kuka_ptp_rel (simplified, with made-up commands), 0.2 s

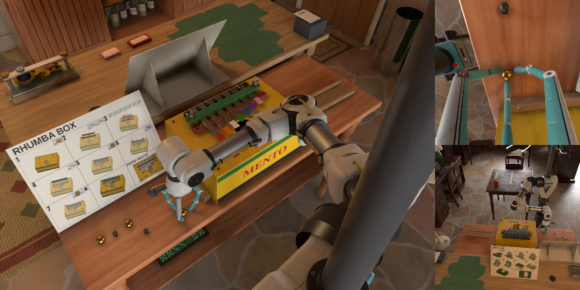R joints 76 35 -89 120 71 -89 127, 489 -51 772, 0 0 -100, 75 -66 0, 37, tips 0 -25 199, 22 12 199, -22 12 199. Torso joints 299. Base. Camera -12 245 1759, 49 -44 -76, -66 -75 0

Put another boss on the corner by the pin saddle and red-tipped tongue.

GRIP(32.7)
SET_thumb({thumb_x 0.0, thumb_y 3.1, thumb_z 0.0})
SET_index({index_x -3.4, index_y -1.7, index_z -0.3})
SET_middle({middle_x 2.5, middle_y -1.0, middle_z 0.1})
